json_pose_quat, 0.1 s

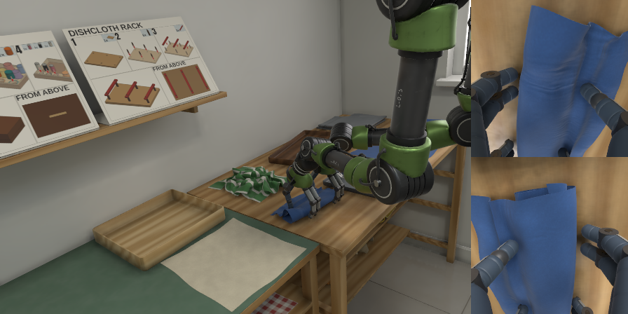R 486 -69 19, 0 -1 -100, -100 0 0, 72, tips 0 -45 146, 12 44 147, -12 44 147. L 498 55 18, 0 0 -100, 100 -1 0, 72, tips 0 45 145, 12 -44 147, -12 -44 147. Base. Camera -179 923 635, 70 -62 -35, -69 -71 -12
{"right": {"position": [0.486, -0.069, 0.019], "rotation": [0.003, 0.706, -0.709, 0.002], "gripper": 0.072, "thumb": [0.000, -0.045, 0.146], "index": [0.012, 0.044, 0.147], "middle": [-0.012, 0.044, 0.147]}, "left": {"position": [0.498, 0.055, 0.018], "rotation": [0.000, -0.710, -0.704, 0.001], "gripper": 0.072, "thumb": [0.000, 0.045, 0.145], "index": [0.012, -0.044, 0.147], "middle": [-0.012, -0.044, 0.147]}, "base": [0.000, 0.000, 0.000]}

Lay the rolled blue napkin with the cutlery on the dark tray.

{"right": {"gripper": 0.063, "thumb": [0.000, -0.041, 0.146], "index": [0.012, 0.040, 0.147], "middle": [-0.012, 0.039, 0.147]}, "left": {"gripper": 0.062, "thumb": [0.000, 0.041, 0.145], "index": [0.012, -0.039, 0.147], "middle": [-0.012, -0.040, 0.147]}}
